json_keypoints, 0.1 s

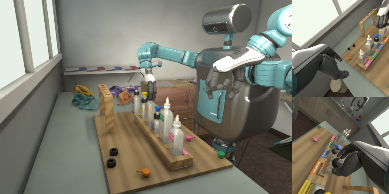R 439 -64 197, 0 -1 -100, 16 99 -1, 41, tips 15 19 125, 24 75 125, 6 75 125. L 386 346 312, -6 -20 -98, -95 30 0, 25, tips 15 -19 124, 15 -74 125, 7 -44 74. Base. Camera 749 745 447, -32 -90 -28, -94 33 2
{"right": {"points": [438.9, -63.7, 317.4, 434.3, -94.5, 197.6, 444.1, -34.2, 197.2], "thumb": [15.1, 18.5, 124.6], "index": [24.0, 74.6, 125.2], "middle": [6.3, 74.5, 125.3]}, "left": {"points": [393.5, 370.1, 429.9, 364.7, 353.3, 312.4, 408.0, 339.6, 312.5], "thumb": [14.8, -18.7, 124.1], "index": [14.9, -74.4, 125.2], "middle": [6.6, -43.7, 74.2]}, "base": [0.0, 0.0, 0.000]}

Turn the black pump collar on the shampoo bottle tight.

{"right": {"points": [438.6, -63.8, 316.5, 447.9, -93.7, 196.6, 430.3, -35.1, 196.3], "thumb": [15.1, 18.7, 124.6], "index": [24.0, 74.7, 125.3], "middle": [6.4, 74.6, 125.3]}, "left": {"points": [393.5, 370.5, 429.5, 364.8, 353.7, 312.0, 407.8, 340.0, 312.1], "thumb": [14.6, -18.5, 124.1], "index": [14.8, -74.3, 124.9], "middle": [6.6, -43.9, 73.6]}, "base": [0.0, 0.1, 0.000]}
